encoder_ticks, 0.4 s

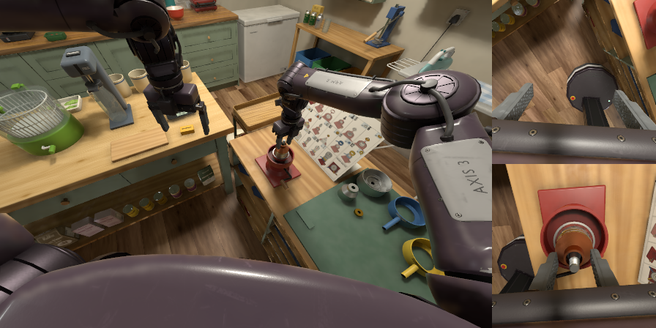R joints 100 5 -122 53 -70 27 105, 620 -90 181, 0 0 -100, 57 -82 0, 44. L joints 145 39 -131 107 -77 38 147, 462 223 373, 0 0 -100, 0 -100 0, 110. Torso joints 780. Base. Camera 130 10 692, 58 7 -81, 12 -99 0
3191,2102,656,2646,1247,2354,3239,44,3698,2489,556,3266,1174,2477,3726,110,780,0,0,2048

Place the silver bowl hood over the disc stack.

3242,2208,677,2815,1247,2314,3285,44,3698,2488,556,3267,1174,2478,3727,110,780,0,0,2048
